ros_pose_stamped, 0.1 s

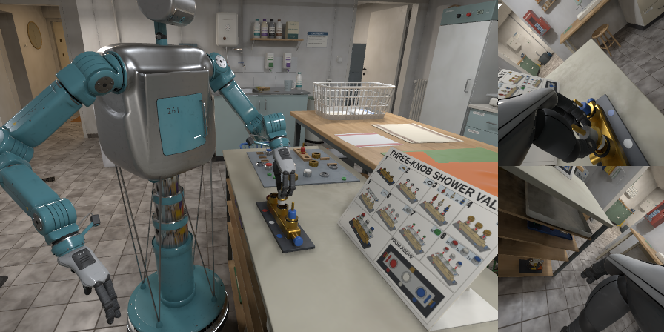R 331 -461 798, 0 0 -100, 100 0 0, 96, tips 15 -12 123, 21 106 124, 4 106 125. L 492 72 923, 0 0 -100, -87 49 0, 16, tips 16 -31 125, 24 -63 125, 7 -61 125. Base. Camera 915 -680 1337, -56 75 -36, 80 60 1
right_pose: {position: {x: 0.3308, y: -0.4608, z: 0.7980}, orientation: {x: 0.707, y: 0.707, z: 0.000, w: 0.000}}
right_gripper: {position: 0.0960}
right_thumb: {thumb_x: 0.0150, thumb_y: -0.0120, thumb_z: 0.1231}
right_index: {index_x: 0.0212, index_y: 0.1056, index_z: 0.1243}
right_middle: {middle_x: 0.0040, middle_y: 0.1063, middle_z: 0.1253}
left_pose: {position: {x: 0.4915, y: 0.0721, z: 0.9232}, orientation: {x: 0.504, y: -0.863, z: -0.001, w: 0.001}}
left_gripper: {position: 0.0163}
left_thumb: {thumb_x: 0.0158, thumb_y: -0.0309, thumb_z: 0.1246}
left_index: {index_x: 0.0244, index_y: -0.0632, index_z: 0.1250}
left_middle: {middle_x: 0.0069, middle_y: -0.0611, middle_z: 0.1254}
base: {forward: 0.0000, left: 0.0000, turn_left: 0.000}

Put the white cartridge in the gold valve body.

right_pose: {position: {x: 0.3307, y: -0.4607, z: 0.7981}, orientation: {x: 0.707, y: 0.707, z: 0.000, w: 0.000}}
left_pose: {position: {x: 0.4911, y: 0.0730, z: 0.9182}, orientation: {x: 0.504, y: -0.863, z: -0.001, w: 0.001}}
left_gripper: {position: 0.0013}
left_thumb: {thumb_x: 0.0165, thumb_y: -0.0448, thumb_z: 0.1204}
left_index: {index_x: 0.0235, index_y: -0.0582, index_z: 0.1237}
left_middle: {middle_x: 0.0063, middle_y: -0.0524, middle_z: 0.1216}
